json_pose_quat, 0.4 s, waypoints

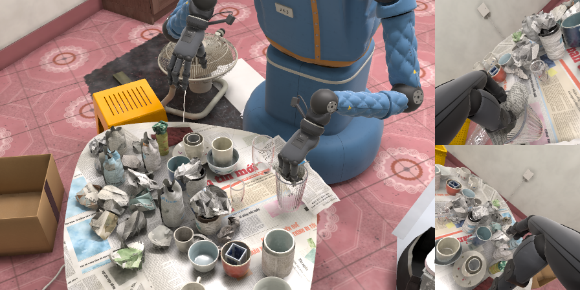R 574 -162 299, 0 0 -100, 100 0 0, 96, tips 17 -13 122, 29 106 123, 6 107 125, -18 107 121. L 633 199 138, 0 0 -100, -98 18 0, 0, tips 17 -37 123, 24 -51 125, 6 -50 124, -13 -48 121. Camera 1549 602 1160, -60 -42 -68, -55 83 -3
{"right": {"position": [0.574, -0.162, 0.299], "rotation": [0.002, -0.706, -0.708, 0.000], "gripper": 0.096, "thumb": [0.017, -0.013, 0.122], "index": [0.029, 0.106, 0.123], "middle": [0.006, 0.107, 0.125], "ring": [-0.018, 0.107, 0.121]}, "left": {"position": [0.633, 0.199, 0.138], "rotation": [0.001, 0.642, -0.767, 0.002], "gripper": 0.000, "thumb": [0.017, -0.037, 0.123], "index": [0.024, -0.051, 0.125], "middle": [0.006, -0.050, 0.124], "ring": [-0.013, -0.048, 0.121]}}

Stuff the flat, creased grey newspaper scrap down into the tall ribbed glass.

{"left": {"position": [0.632, 0.199, 0.129], "rotation": [0.002, 0.642, -0.767, 0.001], "thumb": [0.017, -0.036, 0.123], "index": [0.024, -0.057, 0.125], "middle": [0.006, -0.058, 0.125], "ring": [-0.014, -0.060, 0.122]}}
